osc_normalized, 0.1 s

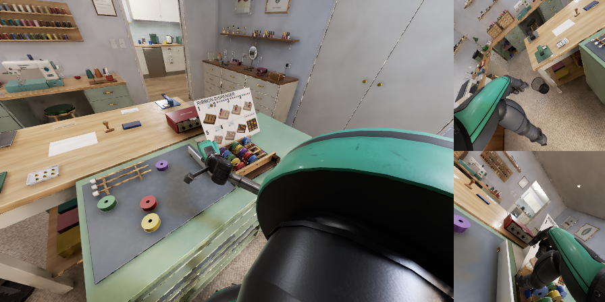R 502 -381 126, 52 -34 -79, 75 -25 61, 47, tips 15 4 124, 15 89 125, 6 44 74, -10 40 66, -22 39 59. L 396 451 455, 0 0 -100, -100 0 0, 96, tips 15 12 123, 21 -106 124, 4 -106 125, -13 -107 122, -28 -104 102. Base. Head -48 37. Camera 102 -64 563, 50 -59 -63, -74 -67 4

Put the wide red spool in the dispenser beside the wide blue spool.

[0.015, 0.170, -0.019, -0.142, 0.068, 0.139, 0.04, 0.000, 0.000, 0.000, 0.000, 0.000, 0.000, 0.000, 0.000, 0.000, 0.000, 0.000, 0.000, 0.000, 0.000, 0.000, 0.000, 0.000, 0.000, 0.000, 0.000, 0.000, -1.00, 0.000, 0.000, 0.000, 0.000, 0.000, 0.000, 0.000, 0.000, 0.000, 0.000, 0.000, 0.000, 0.000, 0.000, 0.000, 0.000, 0.000, 0.000, 0.000, 0.000]
